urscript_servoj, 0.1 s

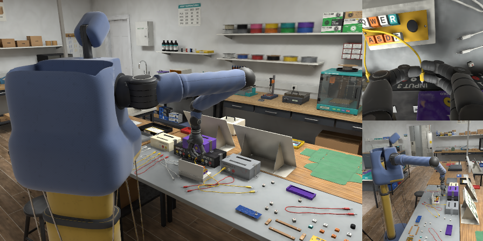R joints 95 52 -125 108 -60 -9 88, 676 -384 77, 3 -3 -100, 58 81 -1, 1, tips 0 -14 159, 15 5 160, -15 13 160. Torso joints 903. Base. Camera -1071 -642 890, 93 19 -30, 20 -98 -1
servoj([1.6551, 0.9111, -2.1780, 1.8769, -1.0439, -0.1528, 1.5433])
rq_move(254)
set_thumb([0.000, -0.014, 0.159])
set_index([0.015, 0.005, 0.160])
set_middle([-0.015, 0.013, 0.160])
set_torso([0.903])
set_base([0.000, 0.000, 0.0000])

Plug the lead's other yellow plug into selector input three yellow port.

servoj([1.5896, 0.9011, -2.1760, 1.8395, -0.9901, -0.1905, 1.5118])
rq_move(255)
set_thumb([0.000, -0.011, 0.157])
set_index([0.015, 0.004, 0.159])
set_middle([-0.015, 0.011, 0.159])
set_base([0.000, 0.000, -0.0006])
